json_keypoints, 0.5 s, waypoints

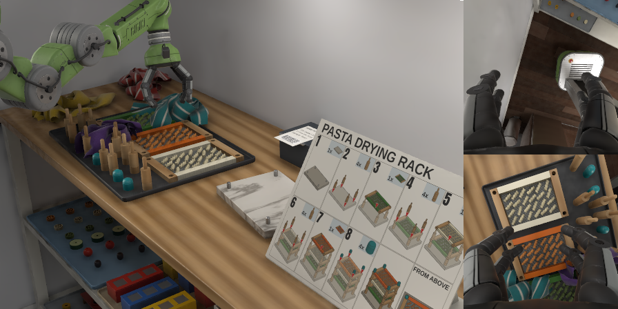R 630 -204 148, -20 -25 -95, -79 61 0, 76, tips 18 -51 147, 18 41 147, -18 41 147, -18 -41 147. L 246 437 68, 0 0 -100, 0 -100 0, 126, tips 18 74 147, 18 -74 147, -18 -74 147, -18 74 147. Base. Camera -744 -1438 803, 73 55 -41, 58 -81 -5
{"right": {"points": [653.8, -173.6, 261.7, 667.7, -233.5, 148.0, 592.0, -174.8, 148.2], "thumb": [18.4, -51.3, 146.8], "index": [18.4, 40.5, 146.5], "middle": [-18.4, 40.5, 146.5], "ring": [-18.4, -40.5, 146.5]}, "left": {"points": [246.7, 437.6, 187.9, 246.4, 364.4, 68.0, 246.4, 510.5, 67.8], "thumb": [18.4, 74.0, 146.6], "index": [18.4, -74.1, 146.5], "middle": [-18.4, -74.1, 146.5], "ring": [-18.4, 74.1, 146.5]}, "base": [0.0, 0.0, 0.000]}

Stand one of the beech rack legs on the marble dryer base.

{"right": {"points": [624.1, -199.6, 254.1, 637.8, -260.5, 146.4, 575.3, -238.3, 146.3], "thumb": [18.4, -32.4, 146.8], "index": [18.4, 29.5, 146.6], "middle": [-18.4, 29.5, 146.6], "ring": [-18.4, -29.5, 146.6]}, "left": {"points": [246.0, 437.8, 188.6, 245.9, 364.6, 68.7, 245.9, 510.7, 68.5]}, "base": [0.1, 0.2, 0.001]}
